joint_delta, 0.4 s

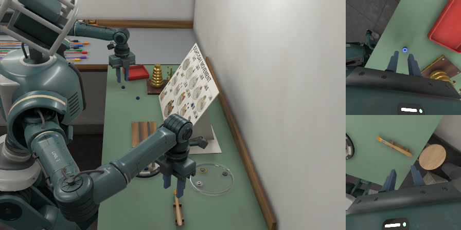R joints 95 75 -84 110 -85 100 1, 400 -369 141, 0 0 -100, 56 -83 0, 40. L joints 93 96 -98 115 88 -85 -52, 326 462 50, 0 -1 -100, 94 34 0, 26. Torso joints 329. Base. Camera 201 -1179 935, 18 82 -55, 98 -19 5

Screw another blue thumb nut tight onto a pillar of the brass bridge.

L491501494485496515505500 B500500500
